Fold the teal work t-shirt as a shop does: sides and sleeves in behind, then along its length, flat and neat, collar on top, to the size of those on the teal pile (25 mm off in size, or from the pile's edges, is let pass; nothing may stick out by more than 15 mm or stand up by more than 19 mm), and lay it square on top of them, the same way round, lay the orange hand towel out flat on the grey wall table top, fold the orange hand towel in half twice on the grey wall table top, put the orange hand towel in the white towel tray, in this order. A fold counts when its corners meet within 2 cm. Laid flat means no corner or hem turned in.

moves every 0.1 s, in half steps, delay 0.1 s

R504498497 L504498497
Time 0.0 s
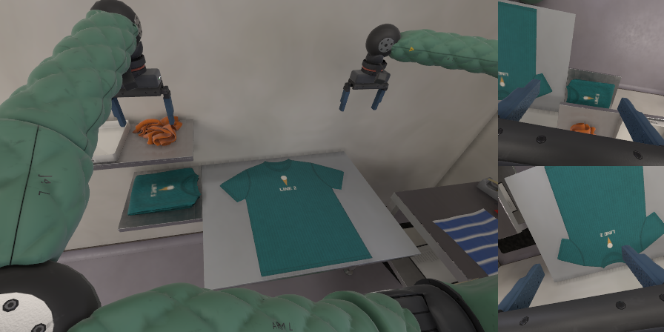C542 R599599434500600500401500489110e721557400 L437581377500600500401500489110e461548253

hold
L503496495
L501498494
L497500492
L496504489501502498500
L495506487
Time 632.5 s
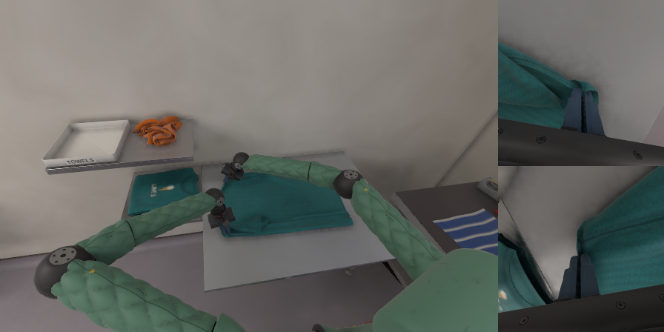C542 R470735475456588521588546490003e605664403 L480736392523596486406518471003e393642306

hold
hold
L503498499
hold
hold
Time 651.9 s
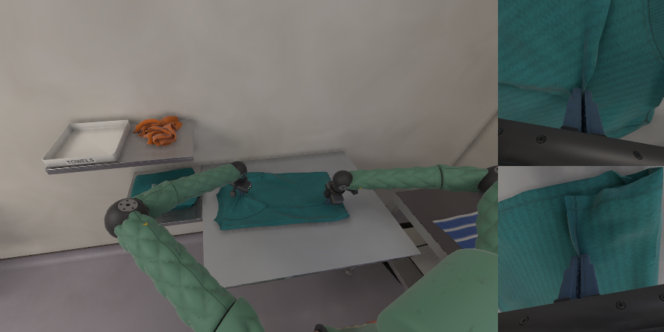C542 R606736438497598520511520403003e718639382 L495735451509597522415496553002e415643344

R501504503 L501508503
hold
L501498498
hold
hold
hold
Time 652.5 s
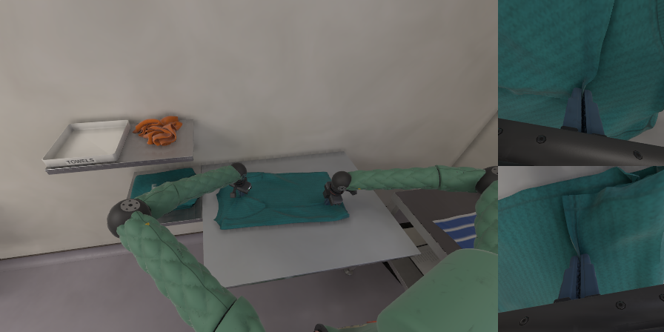C542 R606737438497598520511520403003e718640382 L495737452509597522415496553002e415644345

R501498498500500500510 L501498498500500500510
R501498498500500500504 L501496498500500500504
R501496498502500501507 L501496498500500500503
R502496501
L501496498
hold
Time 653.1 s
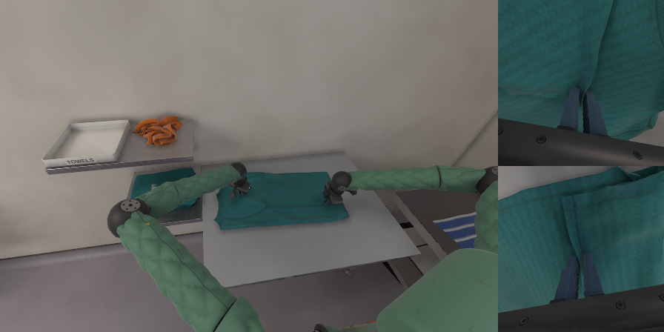C542 R606737439497598521511521403009e718640382 L495737452509597522415496553008e415644345

R501498498500500500507 L500496500500500500508
L498498499
R500498500500500500506 L498498499500500500505
hold
L501496498502500501503
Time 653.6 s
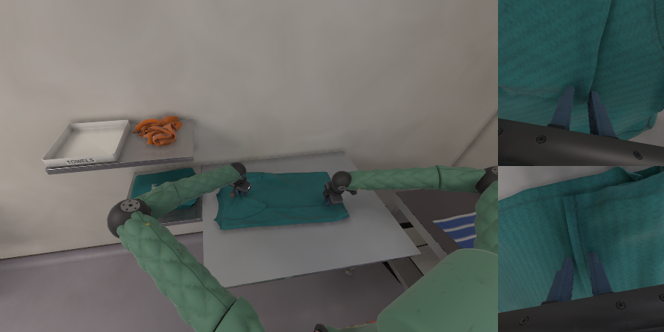C542 R605737439497598521511521403022e718640383 L494737453509597522415496553021e415644345

hold
L501496498
hold
R501496498500500500503
hold
hold
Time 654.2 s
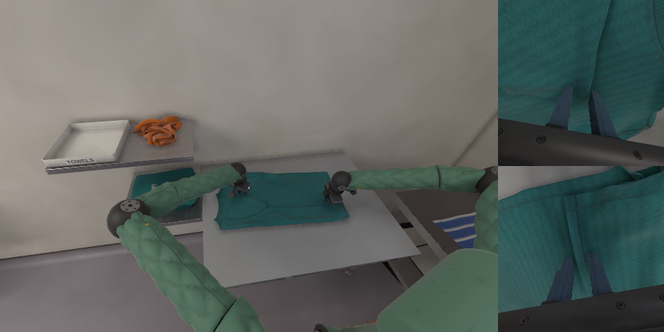C542 R605737439497598520511521403024e718640383 L494737453509597522415495553024e415644345

hold
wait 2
R500496509500500500503 L493494506500500500504
R500492520500500500507 L484490515500502500508
R497484530 L483480521501506503500
R496474536500500500506 L490470526502510505505e520490523
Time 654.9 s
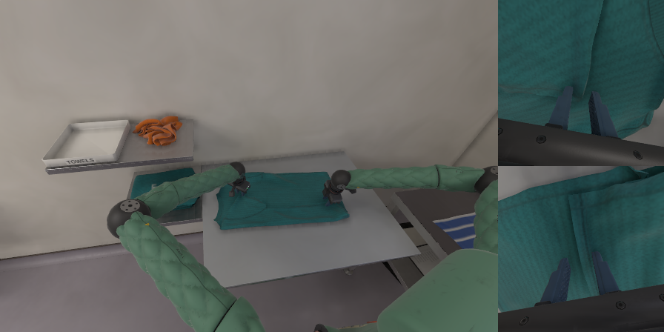C542 R605736442497598520511521403032e716640383 L492736455509597522416495554032e415644345

R496454542 L499448530505516509500
R495438548500500500503e473478514 L502430534507524512504
R494444550e467480518 L504438533509528513500
R494462550 L505456536509530513500
R496480551498500499500 L506478534507532514500
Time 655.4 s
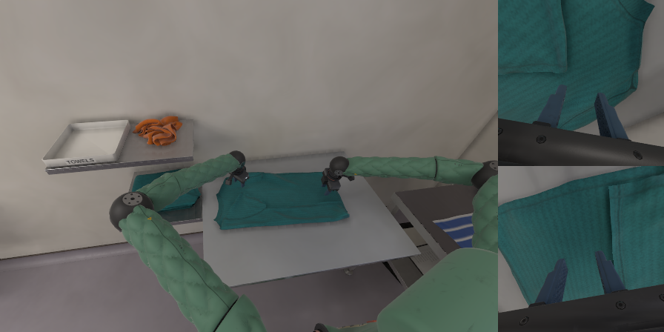C542 R604725454497598520511520403041e712635386 L492723464505596526429485568041e419637348

R496488551498500499504 L507488537506532516504
R494492555498500499500 L509492537506530516500
R494490559498500499500 L510492540506530516500
R493490567496500500500 L512490545507532514500e542502542
R492492574496500500504e437516534 L514492551507532514503
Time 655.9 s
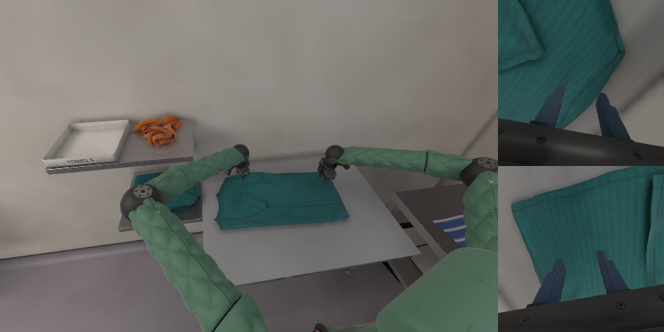C542 R602723470498598517512517402045e704636391 L494721475500595531454473585045e426636355

R491494580 L516490556507530514500
R490492582500500500500 L516492554507530514500
R494494574498500499500 L516494550507526514500
R493496561 L512494541506522512500
R495496544 L510494531503516508500
